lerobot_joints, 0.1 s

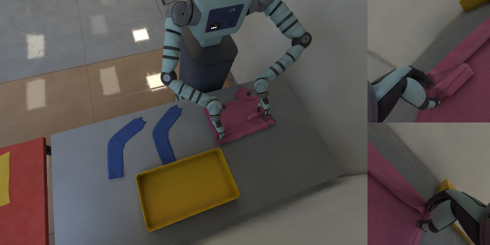R joints 40 31 -52 82 22 -63 81, 576 -144 29, 21 0 -98, 98 0 21, 32, tips 13 17 104, 18 62 106, 3 62 106. L joints 66 45 -97 96 32 -75 133, 525 178 31, 20 3 -98, -96 -17 -21, 33, tips 12 -17 105, 18 -62 105, 3 -62 105. Torso joints 315. Base. Camera 813 -488 998, -36 16 -92, 31 95 4
{"right_j1.pos": 40.2, "right_j2.pos": 31.0, "right_j3.pos": -51.8, "right_j4.pos": 81.6, "right_j5.pos": 22.4, "right_j6.pos": -63.4, "right_j7.pos": 81.2, "right_grip.pos": 40, "right_thumb_x.pos": 12.8, "right_thumb_y.pos": 16.9, "right_thumb_z.pos": 104.4, "right_index_x.pos": 18.2, "right_index_y.pos": 61.9, "right_index_z.pos": 105.7, "right_middle_x.pos": 3.3, "right_middle_y.pos": 62.0, "right_middle_z.pos": 105.6, "left_j1.pos": 65.6, "left_j2.pos": 45.2, "left_j3.pos": -97.5, "left_j4.pos": 95.9, "left_j5.pos": 32.2, "left_j6.pos": -74.8, "left_j7.pos": 133.2, "left_grip.pos": 41, "left_thumb_x.pos": 12.2, "left_thumb_y.pos": -16.6, "left_thumb_z.pos": 104.8, "left_index_x.pos": 18.1, "left_index_y.pos": -62.2, "left_index_z.pos": 105.1, "left_middle_x.pos": 3.2, "left_middle_y.pos": -62.1, "left_middle_z.pos": 105.2, "t1.pos": 314.9, "forward.pos": 0.0, "left.pos": 0.0, "turn_left.pos": 0.0}

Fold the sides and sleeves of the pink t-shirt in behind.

{"right_j1.pos": 40.4, "right_j2.pos": 31.6, "right_j3.pos": -51.2, "right_j4.pos": 83.3, "right_j5.pos": 25.3, "right_j6.pos": -65.8, "right_j7.pos": 80.5, "right_grip.pos": 44, "right_thumb_x.pos": 12.9, "right_thumb_y.pos": 15.9, "right_thumb_z.pos": 104.4, "right_index_x.pos": 18.1, "right_index_y.pos": 63.7, "right_index_z.pos": 105.7, "right_middle_x.pos": 3.3, "right_middle_y.pos": 64.0, "right_middle_z.pos": 105.6, "left_j1.pos": 66.5, "left_j2.pos": 46.0, "left_j3.pos": -97.1, "left_j4.pos": 97.2, "left_j5.pos": 34.7, "left_j6.pos": -74.9, "left_j7.pos": 131.9, "left_grip.pos": 45, "left_thumb_x.pos": 12.4, "left_thumb_y.pos": -15.6, "left_thumb_z.pos": 104.8, "left_index_x.pos": 18.1, "left_index_y.pos": -64.0, "left_index_z.pos": 105.1, "left_middle_x.pos": 3.2, "left_middle_y.pos": -63.9, "left_middle_z.pos": 105.2, "t1.pos": 314.9, "forward.pos": 0.0, "left.pos": 0.0, "turn_left.pos": 0.0}
